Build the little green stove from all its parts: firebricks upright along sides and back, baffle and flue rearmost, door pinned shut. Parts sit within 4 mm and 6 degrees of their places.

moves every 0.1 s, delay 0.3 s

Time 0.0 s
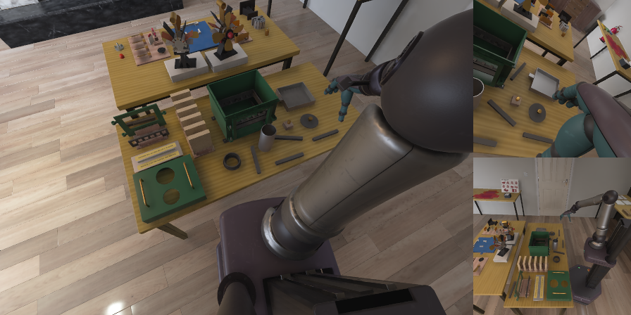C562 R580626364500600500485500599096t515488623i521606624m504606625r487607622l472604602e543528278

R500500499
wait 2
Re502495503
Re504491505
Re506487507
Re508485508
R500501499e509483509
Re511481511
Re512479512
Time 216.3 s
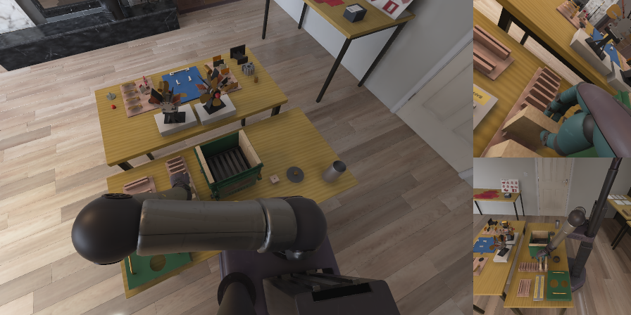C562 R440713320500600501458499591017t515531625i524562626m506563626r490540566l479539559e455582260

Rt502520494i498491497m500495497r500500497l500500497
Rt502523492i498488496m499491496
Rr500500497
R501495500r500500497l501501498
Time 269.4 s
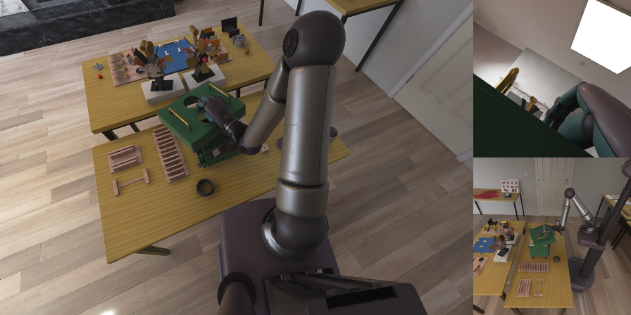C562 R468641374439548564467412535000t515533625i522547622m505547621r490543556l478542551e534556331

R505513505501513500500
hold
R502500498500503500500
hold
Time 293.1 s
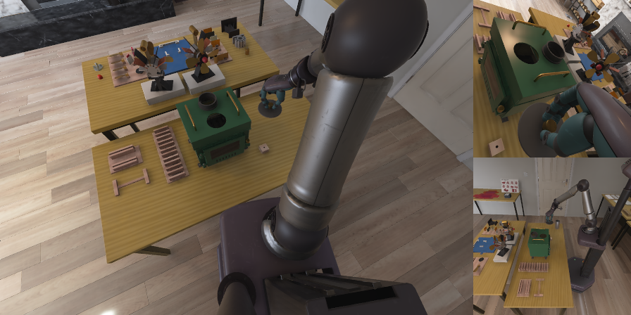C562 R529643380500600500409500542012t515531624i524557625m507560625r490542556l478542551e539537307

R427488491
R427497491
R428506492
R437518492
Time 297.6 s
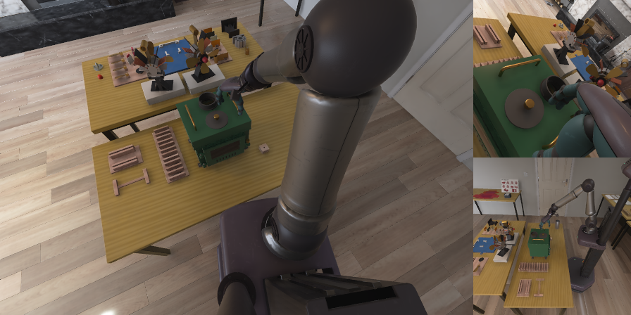C562 R497641375498600499422499563076t515501624i524592625m507592625r490540563l478539558e529532295

R577516502500520499500
R577517502500520499500
R576519502500520499500
R576521502500520499500
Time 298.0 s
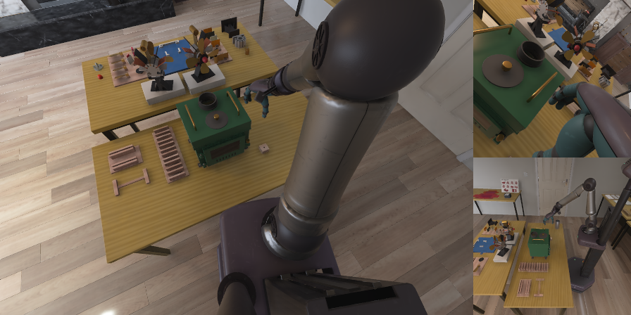C562 R521644377498600500440499580076t515501624i524592625m507592625r490540566l479539559e533532294

R575522502500520499500
R575523502500520499500
R574524502500520499500
R574526502500520499500
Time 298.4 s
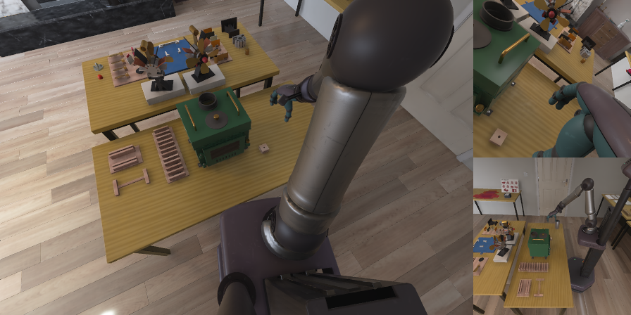C562 R544650378498600500458500591076t515501624i524592625m507592625r490540566l479539559e539533299

R573528502501520499500e531520526
R572530501501520499500e534522526
R571532501501520499500
R569535501500521499500
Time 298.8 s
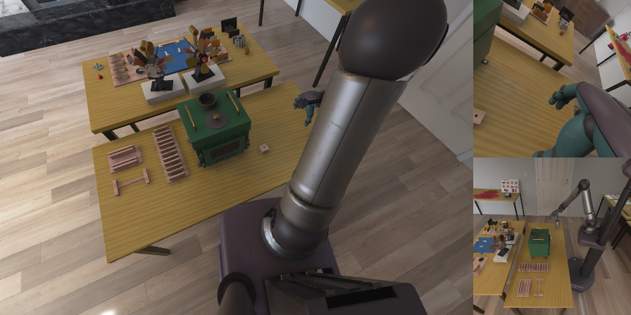C562 R567657379499600500479500598076t515501624i524592625m507592625r490540566l479539559e545538307

R565538502500521499500
R558540502500521499500
R544538500500519499500
R529533499500515500500
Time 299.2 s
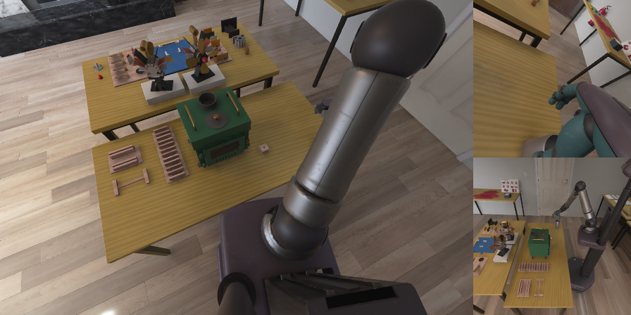C562 R590667380499600500500500600076t515501624i524592625m507592625r490540566l479539559e555545316

R515522499500510500500
hold
hold
hold
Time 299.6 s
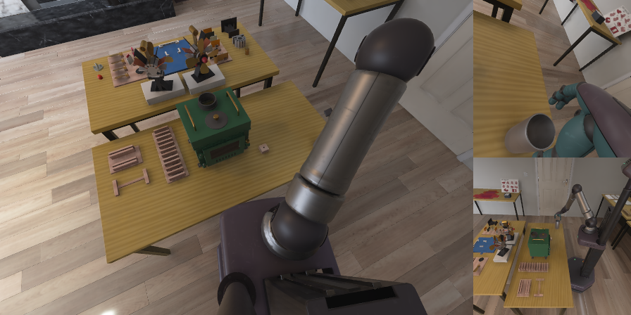C562 R605680381500600500521500598076t515501624i524592625m507592625r490540566l479539559e564555324

hold
hold
hold
R499499499
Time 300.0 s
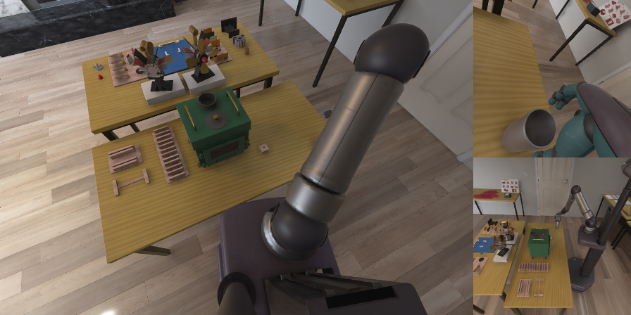C562 R607683381500600500526500597076t515501624i524592625m507592625r490540566l479539559e565557325

R498499500
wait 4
R499505499
R499511499500500499500
R499516499
R500517499
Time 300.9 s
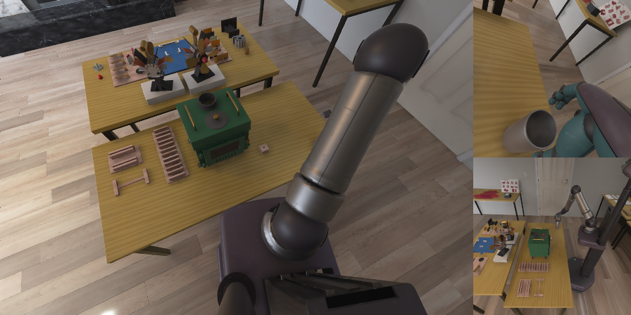C562 R607683381500600500526500597076t515501624i524592625m507592625r490540566l479539559e565557325

R500517499
R500515499
R499511499
hold
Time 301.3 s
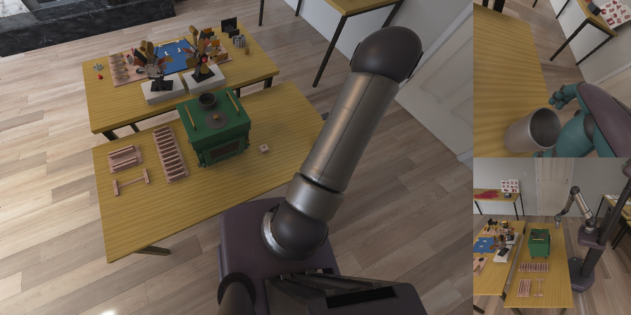C562 R606687381500600500525500597076t515501624i524592625m507592625r490540566l479539559e565560328

R499502499
hold
hold
Rt500505500i500495500m500495500
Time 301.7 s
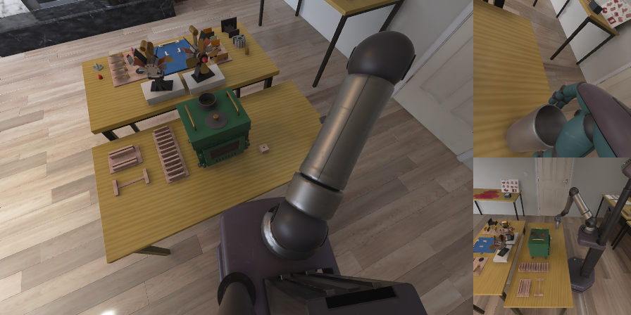C562 R606691381500600500526500597076t515501624i524592625m507592625r490540566l479539559e566563330

hold
Rt500505500i500495500m500495500
Rt500505500i500495500m500495500
Rt500505500i500495500m500495500
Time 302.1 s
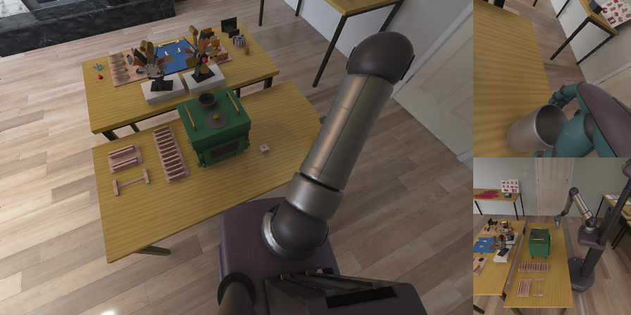C562 R606691381500600500526500597071t515503624i524589625m507590625r490540566l479539559e566563330

Rt500505500i500495500m500495500
Rt500506500i500498500m500498499
Rt501517499i499493500m500493499r500500498l500501498
Rt502528496i499488499m499488497r500500497l501500497
Rt502530495i499486498m499486497r500500497l501500497
R500498499t502530495i498483498m500484497r500500497l501500497
R499490499500501500500r500500497
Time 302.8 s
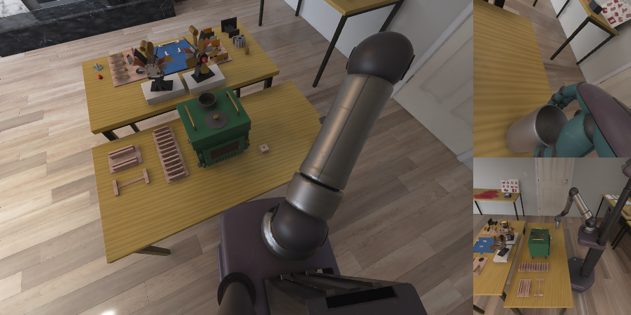C562 R606691381500600500526500597060t515509624i524584626m507584625r490540565l479539558e566563330

R498479500500502499500r500500497l500500498
R491462500501504498500r500500497l500500498
R483449501501507496500
R471440503500510494500r500501497l500501498
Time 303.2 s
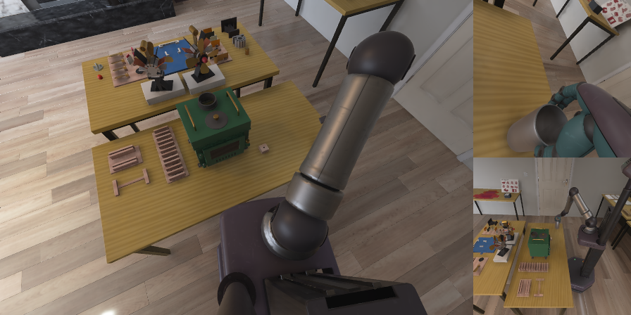C562 R606690381500600500526500597059t515509624i524583625m506584625r490540561l479539555e565563330

R462438503500512493500
R453439504500512493500
R447442504500511494500r500501499l500501499
R443445505500510496500
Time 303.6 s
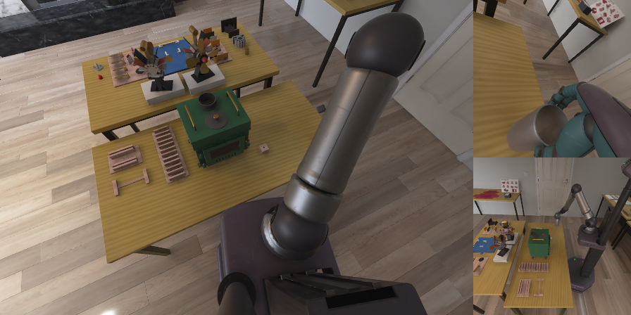C562 R601675382505600500533498594059t515509624i524583625m506583625r490540558l479540553e558552323

R441448505500508498500
R440451506500507500500t501531494r499501499l500501499
R439453506501506501500
R437456506501505501500
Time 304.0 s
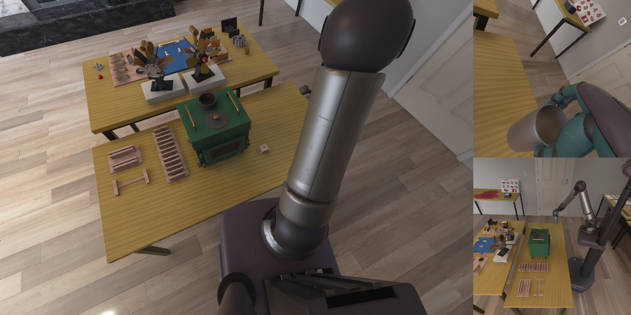C562 R586657384511599500544495590059t515509624i524583625m506583625r490541557l478541551e541540312

R435457506501504501500
R434459507500504501500
R434459507500504502500
R433461507500504502500
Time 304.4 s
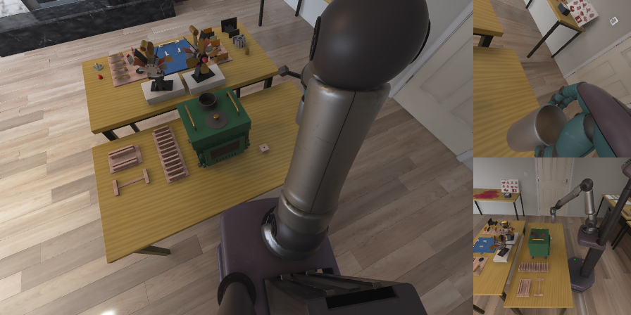C562 R567642386511599500550495587059t515510624i524583625m506584625r490542556l478542551e533533299

R433463506500503502500
R432464507500503502500
R431466507500502502500
R430468507500502502500
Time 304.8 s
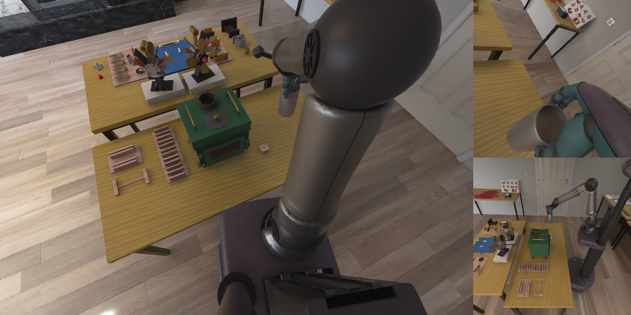C562 R546630388509600500554495584059t515510624i524583625m506584625r490542556l478542551e530531290

R430470507500502502500
R429472507500502503500e489504511
R428474508
R427477508501501503500
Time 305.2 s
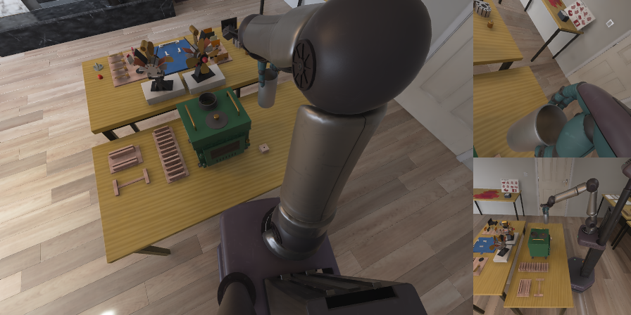C562 R524620391508600500556496583059t515510624i524583625m506584625r490542556l478542551e527530288

R427481507501501503500
R426487507501500503500
R427494507500500503500
R432507507500499503500
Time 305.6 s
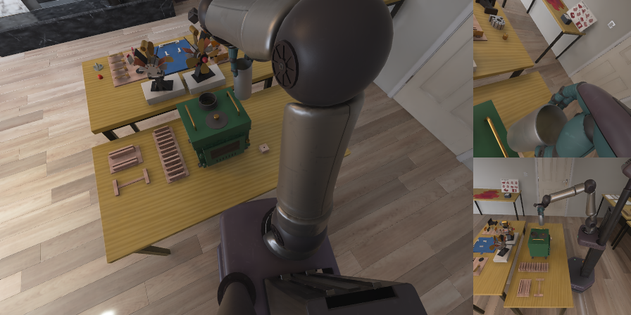C562 R502612393505600500558497582059t515510624i524583625m506584625r490542556l478542551e523532292

R440519506500500503500
R458527504
R474529502
R489521500
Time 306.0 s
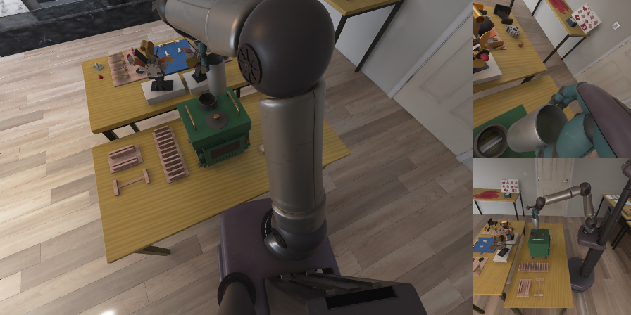C562 R477612396502600500558499582059t515510624i524583625m506584625r490542556l478542551e512538301

hold
R500504499500499501500
hold
hold
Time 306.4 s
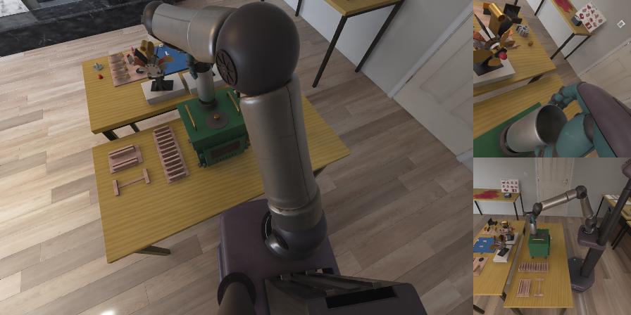C562 R470619396501600500558499582059t515510624i524583625m506584625r490542556l478542551e508541304

hold
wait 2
R503498499
R504498499
hold
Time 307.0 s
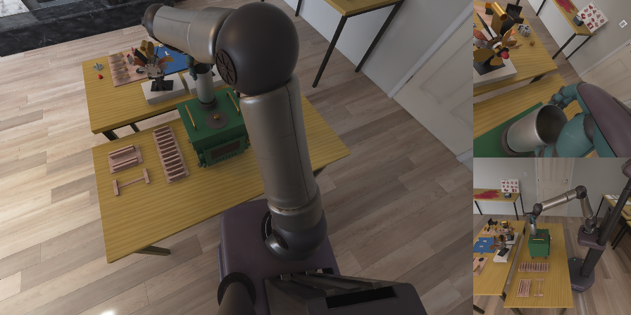C562 R470620396500600500557500582059t515510624i524583625m506584625r490542556l478542551e507541304

R503499499
hold
hold
R501503499t503543489i498478497m500479495r500501500
R501507499t504546487i498476496m500477494
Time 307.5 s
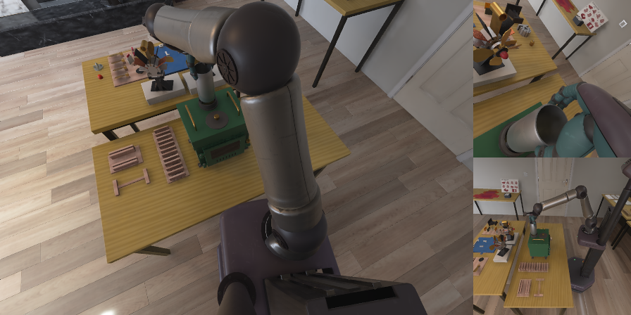C562 R470620396500600500557500582059t515510624i524583625m506584625r490542556l478542551e508541304

R501509499
R501509499500501500500
R501509499i497475496
R501509499
R501511499
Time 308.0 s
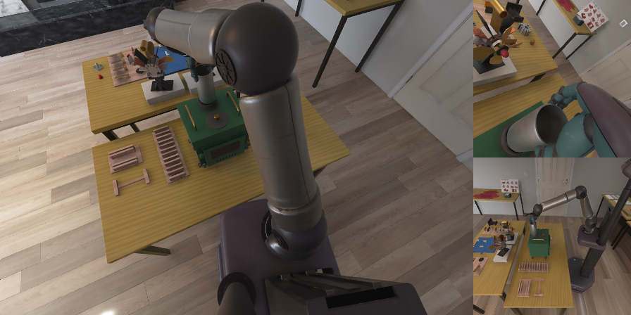C562 R470622396500600500557500582058t514510624i524583625m507584625r490543556l478542551e507541305

R501513499
R501515499
R502516499
R502518499
